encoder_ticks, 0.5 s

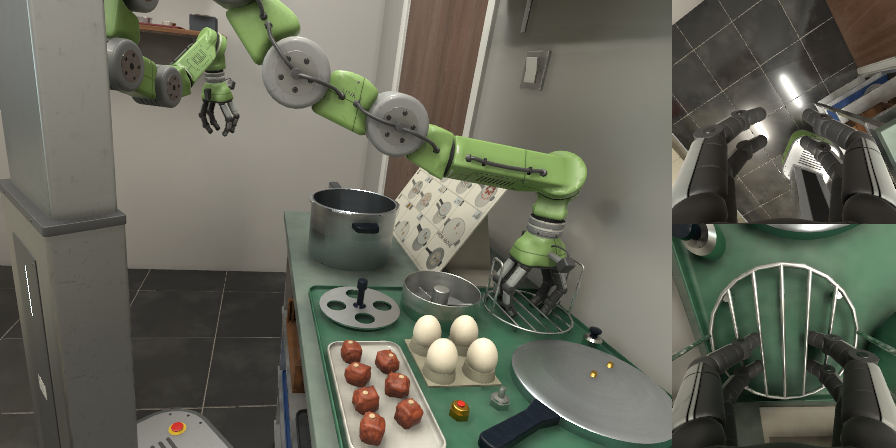R joints 42 36 21 27 149 101 -37, 497 -577 20, 0 0 -100, -79 61 0, 48, tips 18 -32 147, 18 32 146, -18 32 146, -18 -32 146. L joints 33 -19 82 54 133 134 -153, 465 435 193, 19 7 -98, 33 -94 0, 40, tips 18 28 147, 18 -28 146, -18 -28 146, -18 28 146. Torso joints 788. Base. Camera -317 -807 409, 70 63 -33, 69 -71 10
2531,2462,2285,2358,3739,3202,1632,48,18,-32,147,18,32,146,-18,32,146,-18,-32,146,2428,1835,2979,2667,3561,3575,311,40,18,28,147,18,-28,146,-18,-28,146,-18,28,146,788,0,0,2048

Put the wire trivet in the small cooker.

2531,2407,2405,2386,3676,3332,1569,34,18,-15,142,18,8,139,-18,7,139,-18,-6,139,2429,1835,2979,2668,3562,3575,310,40,18,28,147,18,-28,147,-18,-28,147,-18,28,147,788,0,0,2048
